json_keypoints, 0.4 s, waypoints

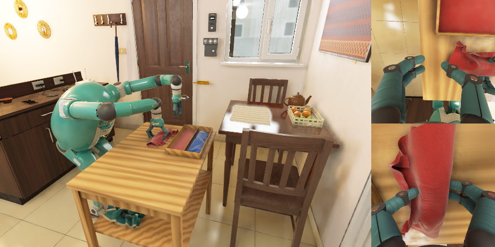R 543 -33 768, -1 0 -100, -100 -2 1, 53, tips 0 -36 134, 12 35 134, -12 34 134. L 600 175 868, 1 0 -100, -1 -100 0, 32, tips 0 25 145, 12 -24 147, -12 -24 146. Base. Camera 1073 -1063 1356, -29 87 -39, 95 31 -1
{"right": {"points": [544.2, -32.7, 888.1, 580.0, -31.9, 767.8, 506.8, -33.3, 768.4], "thumb": [0.0, -35.8, 133.6], "index": [11.5, 34.5, 134.5], "middle": [-11.5, 34.5, 134.3]}, "left": {"points": [599.3, 175.1, 987.9, 600.4, 149.3, 867.9, 600.6, 201.1, 867.9], "thumb": [0.0, 24.8, 145.3], "index": [11.5, -24.2, 146.6], "middle": [-11.5, -24.0, 146.2]}, "base": [0.0, 0.0, 0.000]}

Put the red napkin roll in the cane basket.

{"right": {"points": [544.4, -32.8, 880.7, 577.4, -32.0, 760.5, 509.7, -33.3, 761.0], "thumb": [0.0, -32.6, 129.7], "index": [11.5, 31.3, 131.0], "middle": [-11.5, 31.2, 130.8]}, "left": {"points": [599.3, 175.1, 987.9, 600.3, 149.2, 867.9, 600.6, 201.2, 868.0], "index": [11.5, -24.3, 146.7], "middle": [-11.5, -24.1, 146.2]}, "base": [0.2, -0.2, 0.000]}
